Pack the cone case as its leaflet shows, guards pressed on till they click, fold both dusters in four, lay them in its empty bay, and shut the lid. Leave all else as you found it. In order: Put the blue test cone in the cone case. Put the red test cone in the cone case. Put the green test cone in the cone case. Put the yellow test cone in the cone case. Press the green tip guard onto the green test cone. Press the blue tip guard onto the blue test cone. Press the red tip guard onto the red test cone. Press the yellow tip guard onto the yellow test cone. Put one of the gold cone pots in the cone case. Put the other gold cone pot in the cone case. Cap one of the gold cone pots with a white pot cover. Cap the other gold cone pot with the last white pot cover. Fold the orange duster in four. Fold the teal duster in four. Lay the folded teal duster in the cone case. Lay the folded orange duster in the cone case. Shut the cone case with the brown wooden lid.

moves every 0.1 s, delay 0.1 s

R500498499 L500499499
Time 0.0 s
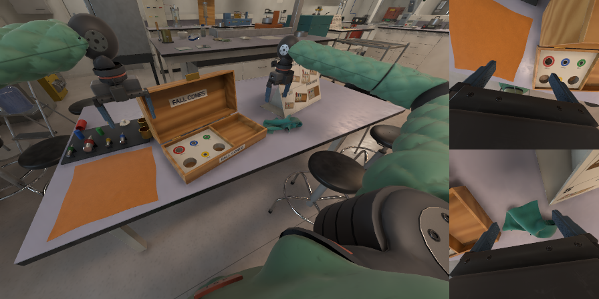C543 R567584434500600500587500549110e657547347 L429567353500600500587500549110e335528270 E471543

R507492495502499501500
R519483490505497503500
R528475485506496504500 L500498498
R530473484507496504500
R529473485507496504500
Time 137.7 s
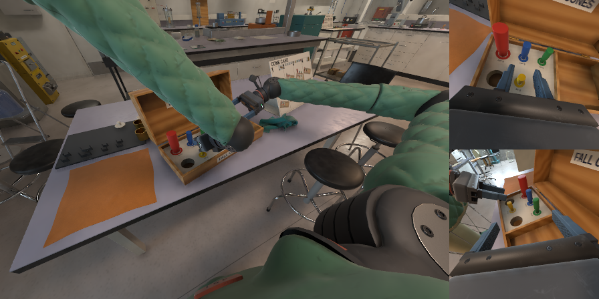C543 R509581389417536457454500589110e659551343 L480587356447558562576500565040e425463298 E471543

R504498497 L502498499e505501502 B498494509
R504498498500501500500 L502499499500502500500 B499496507
R502498499 B499497506
R500499499500501499500 L499499499
hold
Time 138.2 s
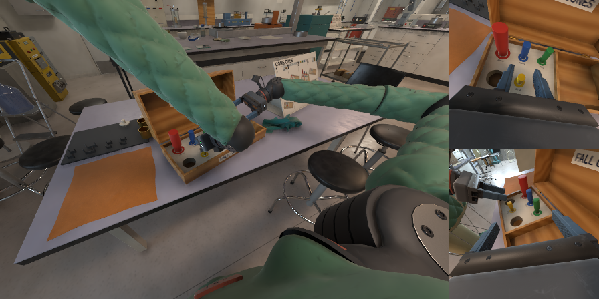C543 R511581388416536458456500590110e661552341 L481587356449558563577500563040e426462298 E471543

L501498498
hold
R500498499
hold
hold
hold
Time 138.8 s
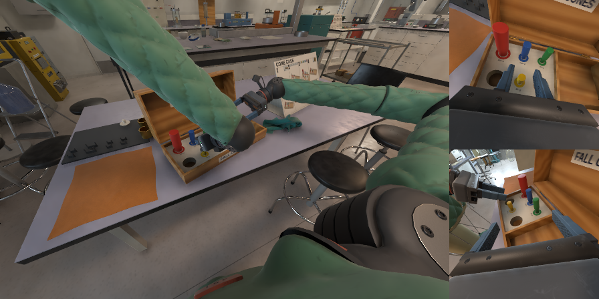C543 R511581388416536459456500590110e661552341 L481587356449558563577500563040e426462298 E471543

L493496496497502498506
L485493493493504495517
L475489489489505492500
L471487487487506491510e435500476
L470486486486507490500e433502471
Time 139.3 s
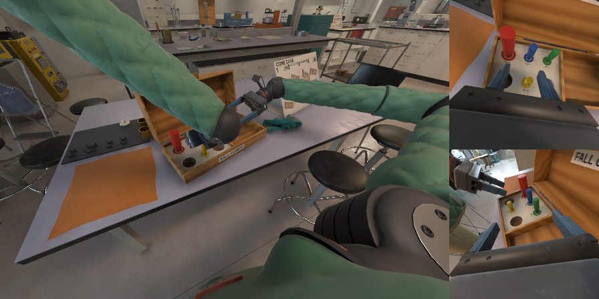C543 R511581388416536459456500590110e661552341 L473584352459571557582501558067e406461290 E471543

L471487487486508491507e434507470
L468488487486509492500e433512468
L465490488486511492500e435515466
L461491489487512493500
L459493490488514495500
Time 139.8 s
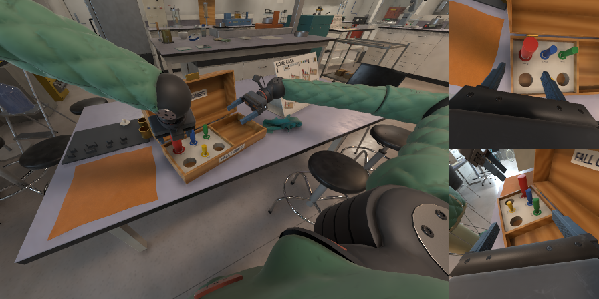C543 R511581388416536459456500590110e662552341 L456579347479588543591501542074e372466271 E471543

L459496490489515497500
L458496492490516497503e453525466
L459497494492516498500
L458497496493516498500
L461499500494517498500
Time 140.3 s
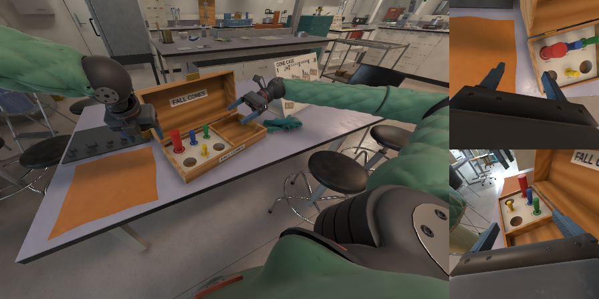C543 R512581388416536459456500590110e662552341 L436577343494595532599501515077e348478252 E471543

L462500505496518499500
L466501509499519499500e477526485
L468501512500519499500
L470501515501518499500
L472502517503518500500
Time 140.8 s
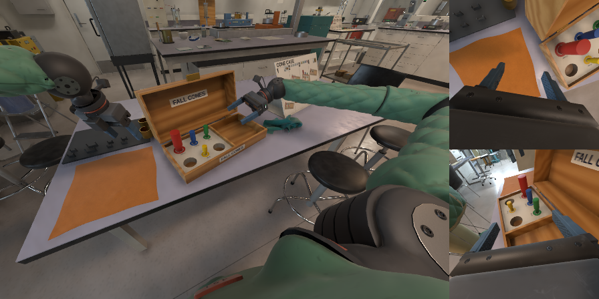C543 R512581388416536459456500590110e663552341 L418578349507596529598498482077e334492241 E471543

L473503518503518500500
L472503519503518499500e488525498
L472503519503518499500e489524499
L473503519504519499500e490525501
L476504522504519499500e491526506
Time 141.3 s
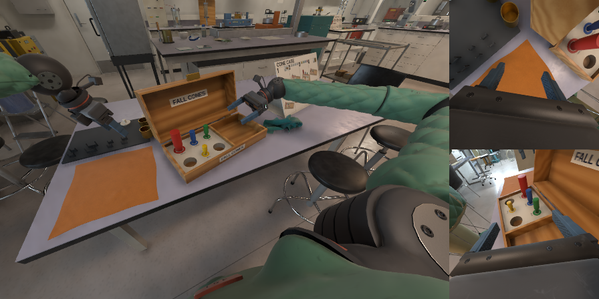C543 R512581388416536459456500590110e663552340 L404580359518594530587499451077e327504238 E471543

L479507526504518498500e494527513
L486511533505516497500e498527522
L494515539506514496500e501529530
L503518544506512496500e505530538
L509519543505509495500e508529540
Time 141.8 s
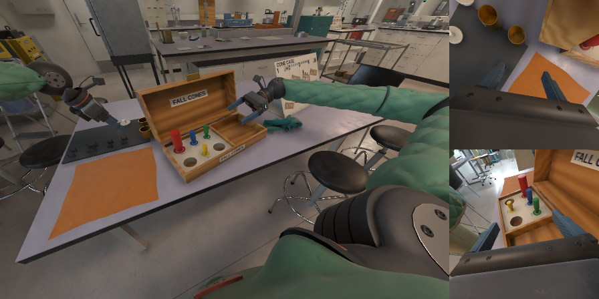C543 R512581388416536459456500590110e663552340 L398587377531590530570499429077e326518248 E471543

L511517538505507495500e509526536
L508512529504505496500
L505506516503503498500
hold
hold
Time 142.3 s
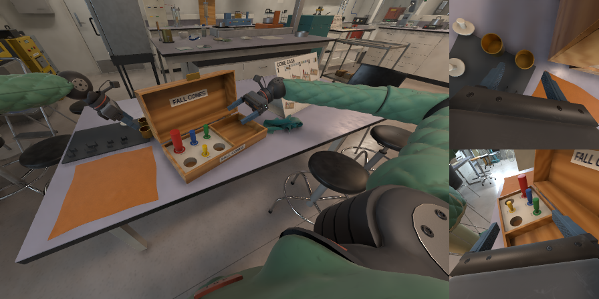C543 R512581388416536459456500590110e663552340 L402593390539587532564500423077e329525258 E471543

hold
hold
hold
L500499500
L500499500
hold
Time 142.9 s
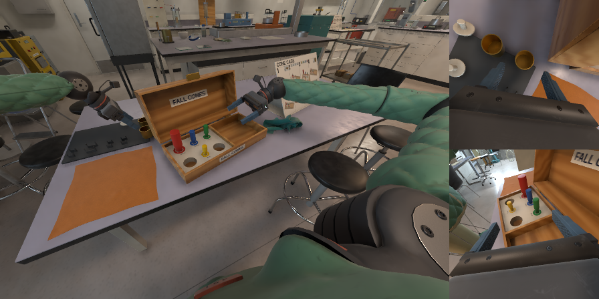C543 R512581388416536459456500590110e663552340 L402593390538587532564500423077e329525258 E471543

hold
L503504501500500500496
L506510503500500500494
L508514505
L507514505500500500497
L507514504e506507514
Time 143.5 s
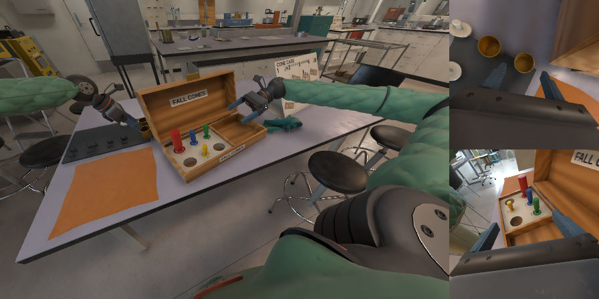C543 R512581388416536459456500590110e663552340 L404597392538587532564500423068e330528262 E471543

L507513504
L505510503
L503508502
L502506501
L503506500
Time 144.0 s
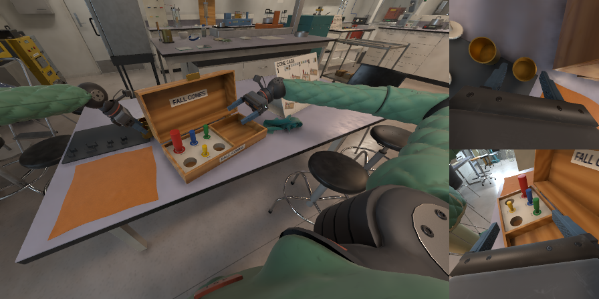C543 R512581388416536459456500590110e663552340 L407604394538587532564500423068e332530265 E471543

L502504500
hold
hold
L500498498501500500460
L500498498501500500460
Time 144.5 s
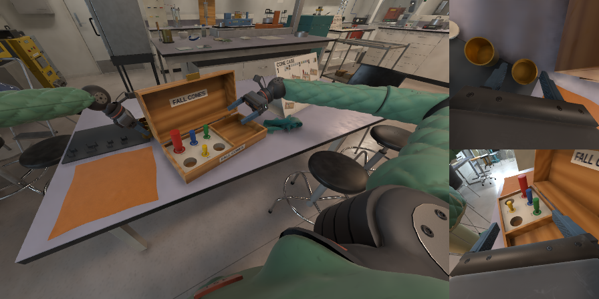C543 R512581388416536459456500590110e663552340 L408606395538587532564500423068e332530265 E471543

L499498499500500500460
L499498499500500500460
L500499499500500500490
L500499498500500500490
L500498499500500500490
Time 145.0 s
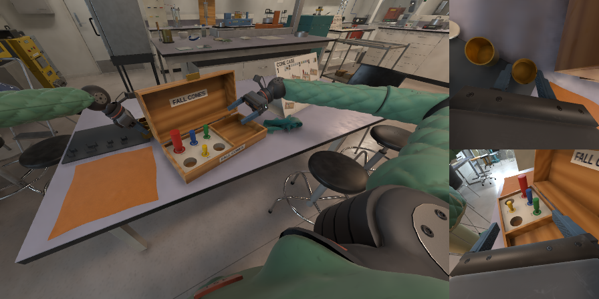C543 R512581388416536459456500590110e663552340 L408605395538587532564500423048e332530265 E471543

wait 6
L500498498
hold
hold
hold
L497486497e502496502
L493473494e500492497
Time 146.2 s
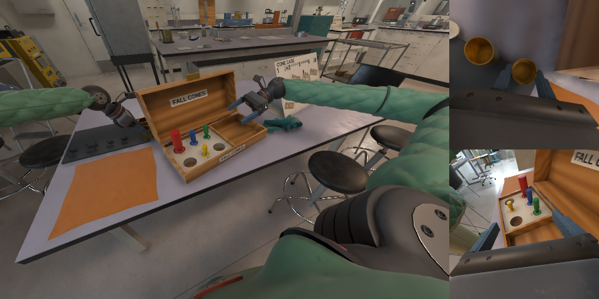C543 R512581388416536459456500590110e663552340 L407604394538587532564500423048e332529265 E471543

L484464486e494489485
L476464477e489491475
L471465469500499500500e486492467
L475470465500498500500e486493465
L487476460500493500500e488490464
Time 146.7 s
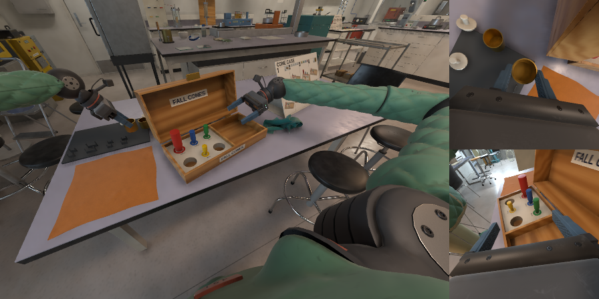C543 R512581388416536459456500590110e663552340 L397587383538587533565500424048e326523249 E471543

L501482455500489500500e490486464
L513489452500486500500e493484466
L519493454500485500500e496484472
L525496456500484500500e500482479
L530496459499485499500e503481488
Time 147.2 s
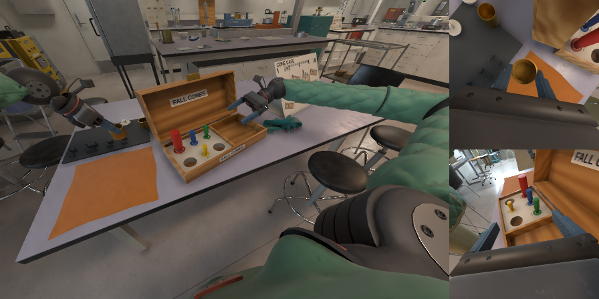C543 R512581388416536459456500590110e663552340 L403582360528586542582501443048e322513231 E471543

L536497464499486499500e506480498
L540498470500487500500e510479509
L544498474500488500500e513480518
L546498476500488500500e515479524
L546499478500488499500e518480530
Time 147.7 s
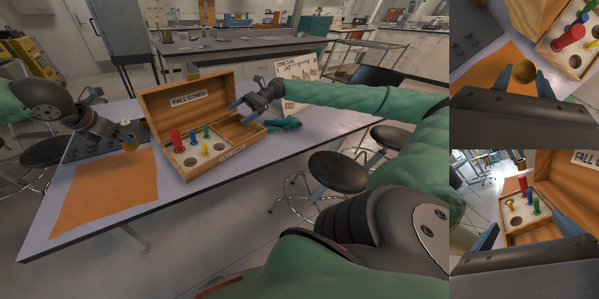C543 R512581389416536459456500590110e663552341 L424582346518587547593501463048e327502234 E471543

L547498480500489499500e521480535
L548498483500490500500e525480542
L549498490500491500500e530481548
L550498499500492500500e535482554
L549498507500494499500e538485553
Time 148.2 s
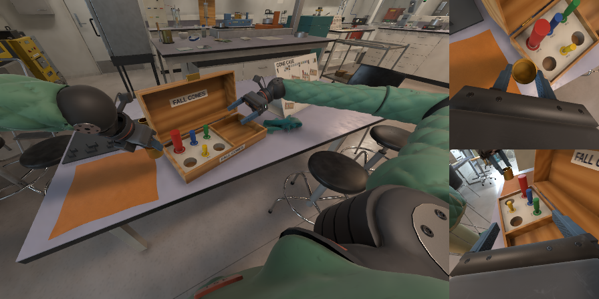C543 R512581389416536459456500590110e663552341 L449582340509587549598501480048e340491255 E471543

L550496514500495499500
L547496518500496500500
L546496521500497500500e543494549
L545498522501497500500e544495546
L544498525501498499500e543498543
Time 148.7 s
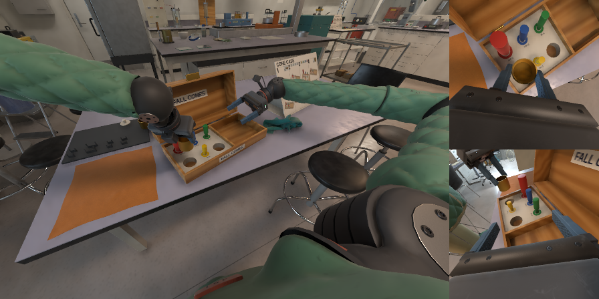C543 R512581388416536459456500590110e662552340 L473581350505587549599501488048e362484279 E471543

L543499527e542502541
L540500531500499500500
L537504531
L529516527
L519530518e523522530
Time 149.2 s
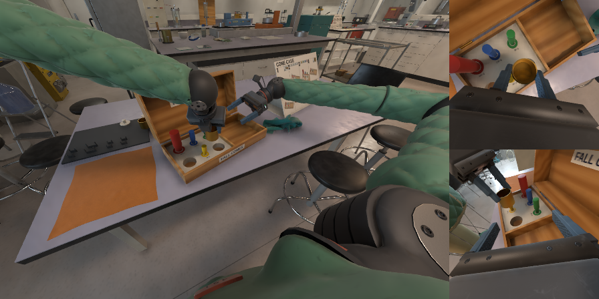C543 R511581388416536459456500590110e662552340 L493584365504587549599501490048e381487298 E471543

L509535508e515523524
L503531501e508521518
L499518498e503515510
L499505498
hold
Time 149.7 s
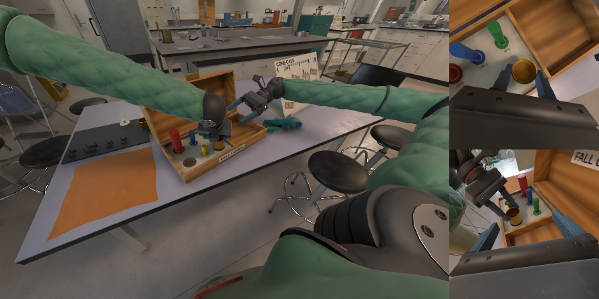C543 R511581388416536459456500590110e662552340 L495597368505587549599500489048e385494304 E471543

hold
L500500499
L501501499
L501502498
L500502498
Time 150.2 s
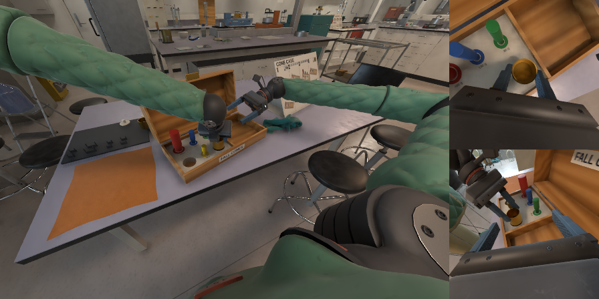C543 R511581388416536459456500590110e662552340 L496598368505587549599500489048e385494305 E471543

L499502498
L499502499
L500502499
L500501499
hold
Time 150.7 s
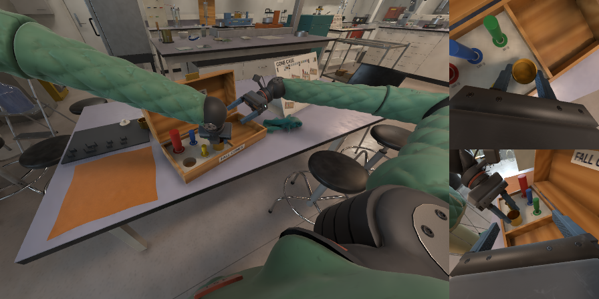C543 R511581388416536459456500590110e662552340 L496600368505587549599500489048e385496306 E471543

hold
hold
L499501499
L500503499
L500504498
L500504498
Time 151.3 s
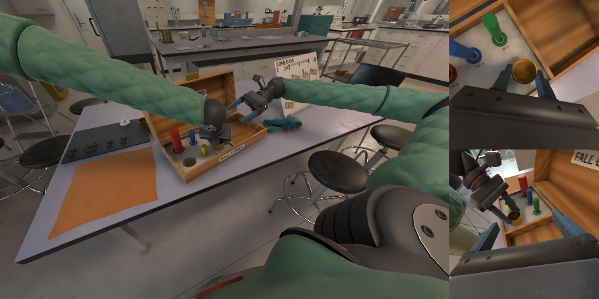C543 R511581388416536459456500590110e662552340 L496601368505587549599501489048e385497306 E471543

L499504499
L500504499
L500504499
L500504498e503505505
Le503503504
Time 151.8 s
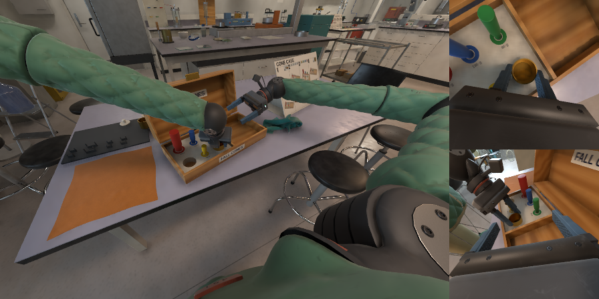C543 R511581388416536459456500590110e662552340 L496605368505587549599500490048e385499307 E471543

hold
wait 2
L499499499
L499501499
hold
hold
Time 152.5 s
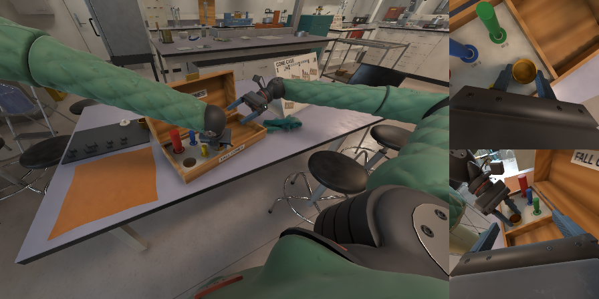C543 R511581388416536459456500590110e662552340 L495605368505587550599500489048e385499308 E471543

L500499499500500500500
hold
L500500499500500500510
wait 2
L500499499
L500497499
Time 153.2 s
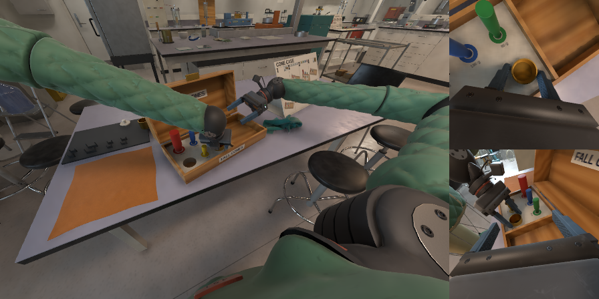C543 R511581388416536459456500590110e662552340 L496606368505587550599500489058e385499308 E471543

L500489498
L499481497
L499476496e500488493
L500477496e501488494
L500484497
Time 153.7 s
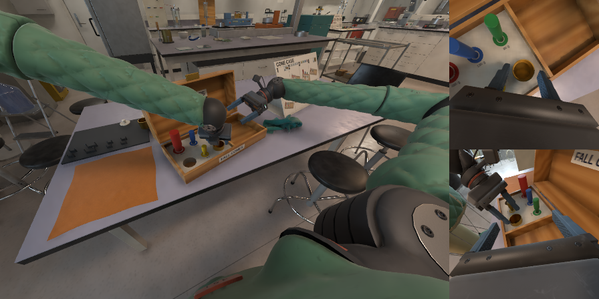C543 R511581388416536459456500590110e662552340 L495597367505587550599500489058e385494304 E471543

hold
hold
hold
L496487494
L490476488500500500503
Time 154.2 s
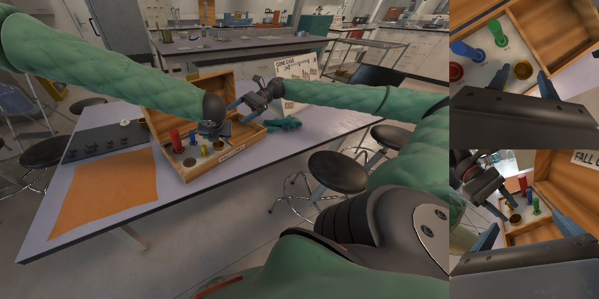C543 R511581388416536459456500590110e662552340 L495595366505587549599500489058e384492303 E471543

L480470481e481485478
L470473476500500500510e472486471
L461481473e465491467
L456490472500500500505e461498466
L454496473e460503466
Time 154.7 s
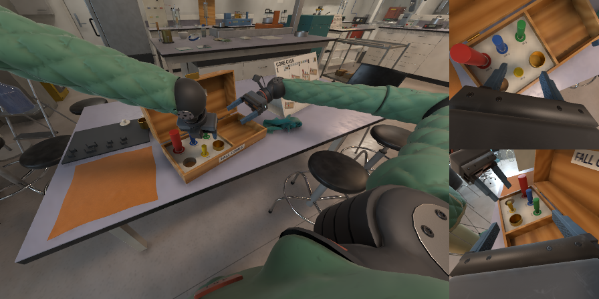C543 R511581388416536459456500590110e662552341 L479584355505586550599500489073e368485286 E471543

L454496474500501500503e459505463
L453496476499502500500e459507459
L452496479499504500500e459509456
L449496483498506501500e459512453
L449495487498507501500e461514452
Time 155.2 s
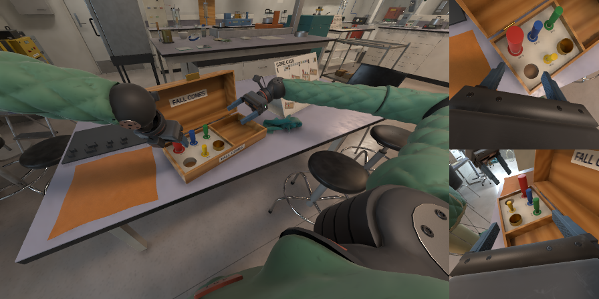C543 R512581388416536459456500590110e662552341 L455583344508587549599500484076e346488263 E471543

L448496490498507501500e463518451
L449495495499508500500e467519452
L451497504499510500500e472521460
L451498512499511500500e477523468
L453500521500512501500e482524479
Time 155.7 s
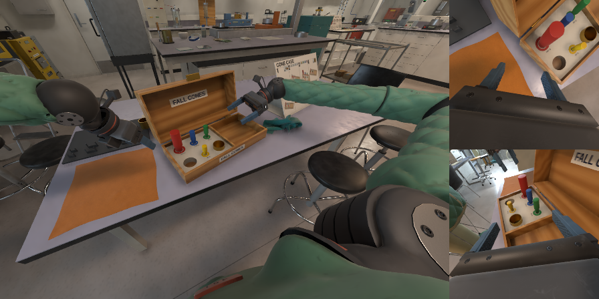C543 R512581389416536459456500590110e663552341 L429581344515588545595500468076e330498238 E471543

L456500526500512501500e487523489
L458501530500513500500e490523497
L459501532500513500500e491524502
L460501532500513500500e493523507
L460501533501512500500e495523510
